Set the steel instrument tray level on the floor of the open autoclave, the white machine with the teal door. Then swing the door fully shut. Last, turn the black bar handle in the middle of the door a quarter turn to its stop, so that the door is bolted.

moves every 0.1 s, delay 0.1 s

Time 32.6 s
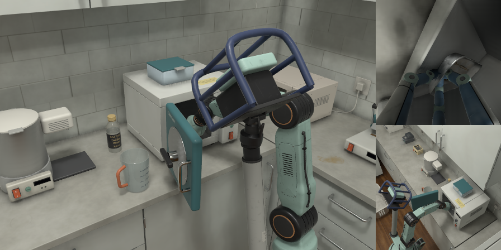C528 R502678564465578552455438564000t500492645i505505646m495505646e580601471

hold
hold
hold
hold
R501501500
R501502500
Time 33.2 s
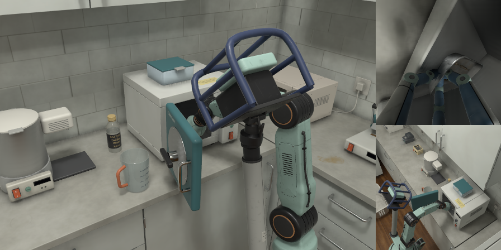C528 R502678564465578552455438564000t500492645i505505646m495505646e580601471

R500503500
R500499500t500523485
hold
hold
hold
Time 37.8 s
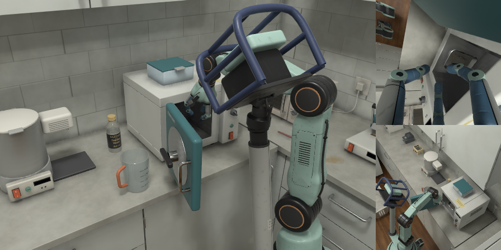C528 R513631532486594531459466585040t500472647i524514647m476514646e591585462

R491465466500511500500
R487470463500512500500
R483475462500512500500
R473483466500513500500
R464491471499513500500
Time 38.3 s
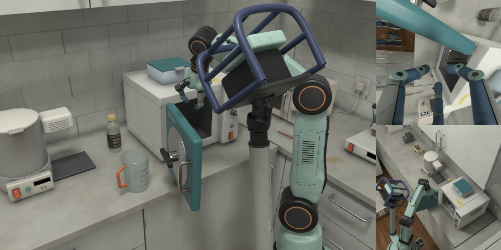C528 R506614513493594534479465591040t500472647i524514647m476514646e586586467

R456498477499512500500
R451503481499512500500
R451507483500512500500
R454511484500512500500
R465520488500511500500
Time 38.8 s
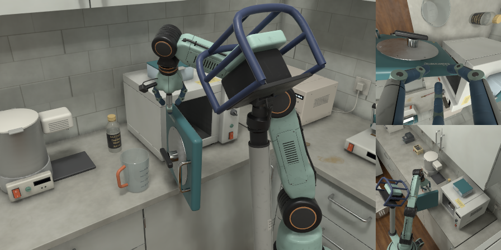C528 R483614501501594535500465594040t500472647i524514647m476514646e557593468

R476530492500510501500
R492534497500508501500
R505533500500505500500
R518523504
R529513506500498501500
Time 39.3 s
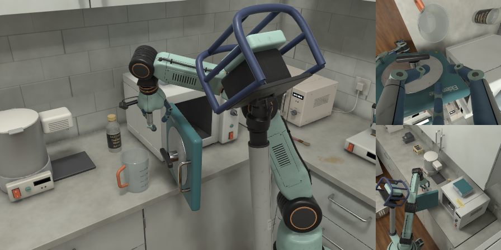C528 R477630498507594534514465593040t500472647i524514647m476514646e558593469

R537506510500493500500
R542502514499488500500m496501501
R538499517499484501500m496501502
R534499520500482501500m499500501
R529499524501482500500
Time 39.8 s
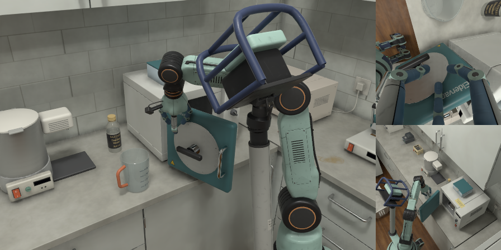C528 R496632506499594535496465594040t500472647i524514647m475514647e584587468

R525499527503483500500
R519500530506484501500
R514500530508485502500m499501500
R509500528509486502500
R505500525509487503500
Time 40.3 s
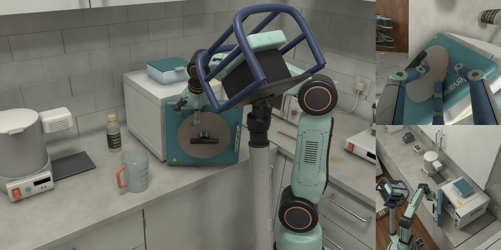C528 R506632522485590541469456584040t500472647i524514647m476514647e596585462

R502500523509489504500
R500500520508490504500
R499500517506492503500
R498500514505494502500
R497500511504495502500
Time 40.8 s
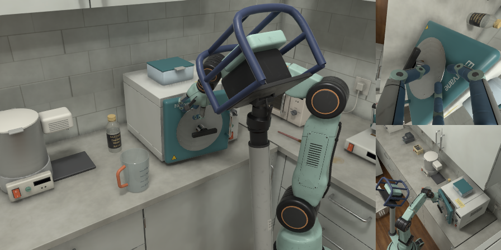C528 R506632533471582549457443570040t500472647i524514647m476514647e599585458

R497500508502496502500
R498500506501497501500
R498500505501498500500
R498500504501499500500
Ri500502500
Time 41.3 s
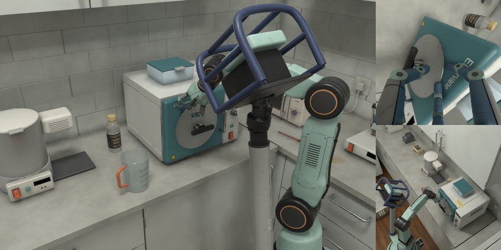C528 R505631537466580550454440566038t500472647i524512646m476512646e598585457

R498501503m500503501
Ri500504501m499504501
Rm499505501
Ri499505501m499506501
R499502502t500494500i505509501m494510501
R504504502501500501500t500488500i513514501m486515501
R510506502502500502500t500489500i515515501m484516501
R519511501503500503500i514514500m484515500
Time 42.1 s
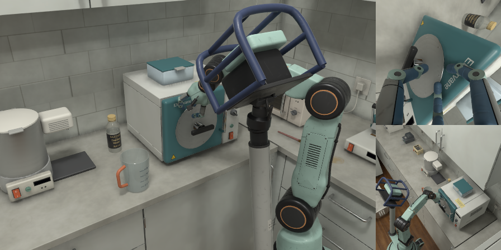C528 R506632537465579551455439565052t500464647i529516646m471516646e601585455

R526515499504500503500i510511500m488512500
R527520499505500504500i504504500m492507500
R523523498505500504500i497496500m502496500
R514528500504500503500i495493500m506492500
R506530502503500502500m507493500
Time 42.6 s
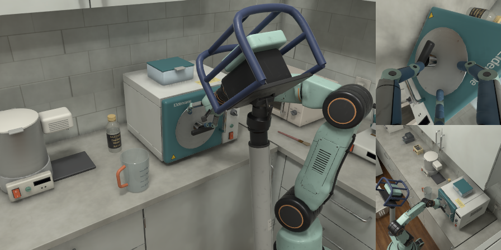C528 R518642537459572557459430559074t500460647i539525647m459526646e608586444

R501525502502500501500m504496500
R500516501
R500508500i499499500
hold
hold
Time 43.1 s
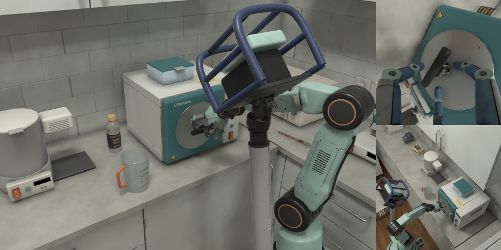C528 R519652538458570559460428557066t500460647i536521647m464521646e607586444

hold
R499502502t500512500i490494500m510494500
R498505503
R497507504501500500500t500513500i490494500m510494500
R497509505t500511500i489494500m510494500
R497508505t500506500i496498500m509495500
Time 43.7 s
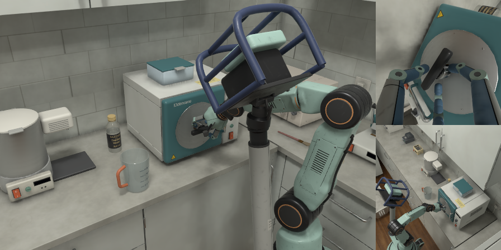C528 R518654539459569559460428557041t500473647i525514647m475515646e605586446

R498506504t500500499i495497500m501499500
R499504503t500505498i495496498m504498498
R498503503t500510496i487493495m511494495
Rt500515494i482490491m517491492
R499502503i481490491m518491492
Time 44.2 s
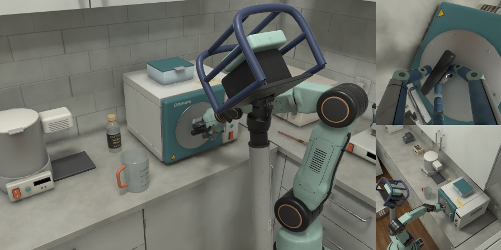C528 R517656540458569559461427556034t500476646i523513647m477512646e604586447

hold
R499502503i482491492m517492493
R499502503497500502500
R499502503494500506500
R500503503492500509500
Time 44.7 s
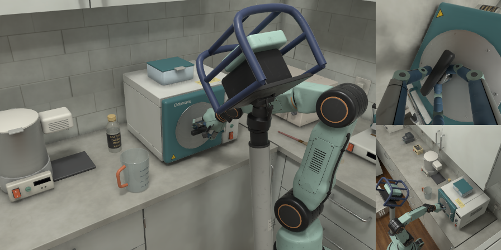C528 R517656541455569557464428559034t500477646i523512646m478512646e603586446

R500503502491500511500
R499503502490500513500i480493492
R499503502490500514500
R499503502489500514500
R499503502488500515500
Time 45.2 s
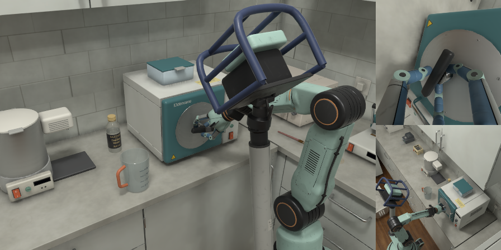C528 R518656541439565546481432571034t500477646i524512647m478514645e597585442

R499503502489499516500
R499503502489499517500i479494492m515490494
R498503502488499517500
R498503502488499517500
R498503502488500516500
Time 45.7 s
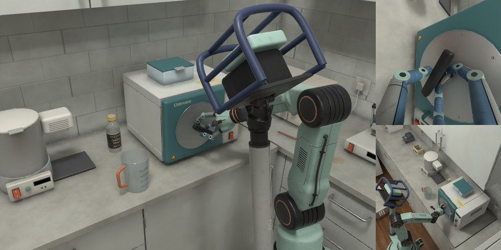C528 R518656541421551533500446584034t500477646i524513647m478513646e589585445

R498503502488500516500
R498503502488499516500
R498503502488499517500
R497503502488499517500i479495492
R497503501488499516500
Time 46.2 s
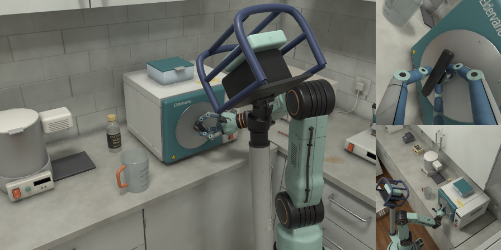C528 R518656541408532524513467593034t500477646i524513647m478514646e584585456

R497502501488499516500
R497502501488499517500
R497502501489499517500
R496502501489499516500i478496492m515490494
R496502501489499515500
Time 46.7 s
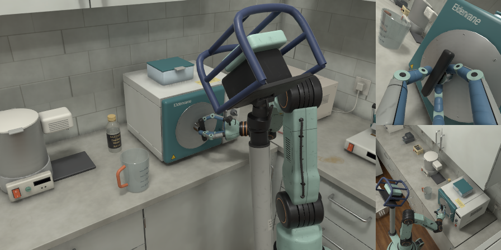C528 R518657542402508520519492598034t500477646i523513646m478513646e582587470

R496502501490499514500
R496501501492499511500
R496501501494499508500
R497501501496499506500
R497500501
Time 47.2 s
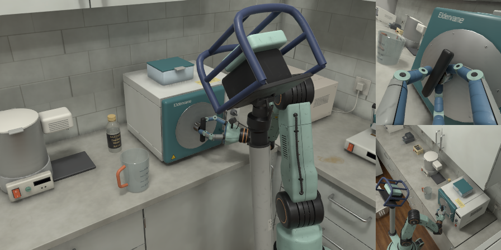C528 R518657541402493520520508598034t500477646i524513647m479514645e581590480

Ri477497491m514489494
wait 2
Rt500506498i489497497m507494498
R497499500t500501500i499500500m501500500
R497499499t500498500i502501500m498501500
R498499499t500496500i503502500m496502500
Rt500487499i508505499m491504500
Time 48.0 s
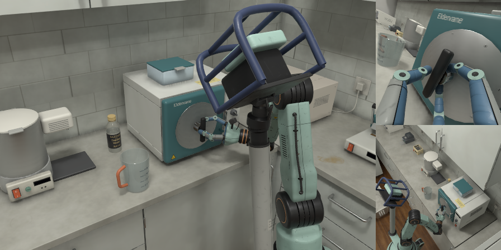C528 R518657541402492520519508598040t500475646i527514647m476516646e580590480

R502500500t500482500i514510499m483508500
R508500499i510508499m487506500
R513501497i505504500m494503501
R519501494
R524502491i499500500
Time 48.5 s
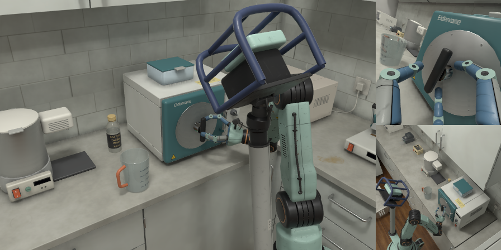C528 R524657540402492519519509598071t500458646i538522646m462522647e581590480

R527502486m501499500
R527501484
R520501486
R513501491
R506500496
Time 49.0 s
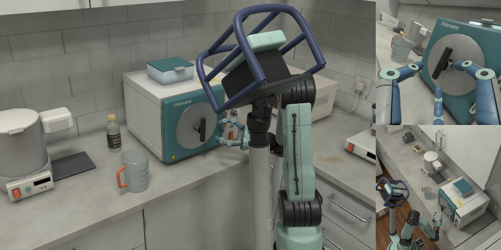C528 R536658533402492520519508598070t500457646i537522646m463522647e583589477

hold
hold
hold
hold
hold
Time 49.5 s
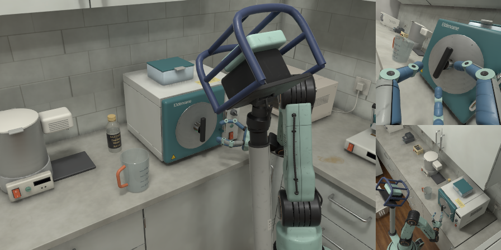C528 R536658533402492519519508598070t500457646i537522646m463522647e583589477

hold
hold
hold
hold
hold
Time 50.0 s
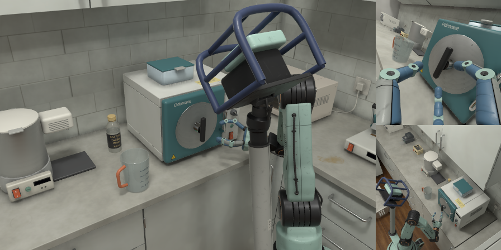C528 R536658533402492519519508598070t500457646i537522646m463522647e583589477

done
